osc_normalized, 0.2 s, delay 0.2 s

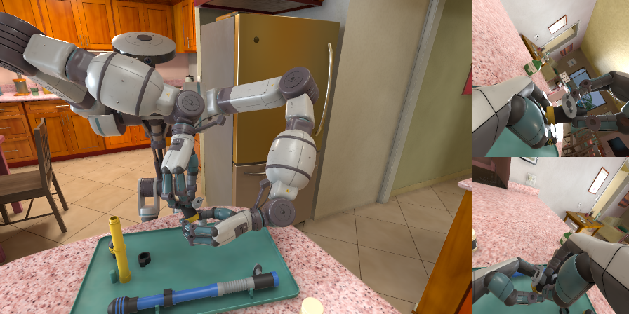R 619 145 230, 12 11 -99, 87 -49 5, 21, tips 20 35 153, 30 72 153, 6 81 154. L 619 148 164, -50 -87 -3, -86 49 13, 6, tips 20 -45 150, 30 -77 153, 6 -68 150. Camera 1204 165 585, -91 17 -38, 17 98 2

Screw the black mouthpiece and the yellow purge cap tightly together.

[-0.003, -0.009, 0.001, 0.039, 0.035, -0.398, 0.90, 0.000, 0.000, 0.000, 0.000, 0.000, 0.000, 0.000, 0.000, 0.000, 0.001, -0.001, 0.000, 0.000, 0.000, 0.000, 1.00, 0.000, 0.000, 0.000, 0.000, 0.000, 0.000, 0.000, 0.009, 0.000]
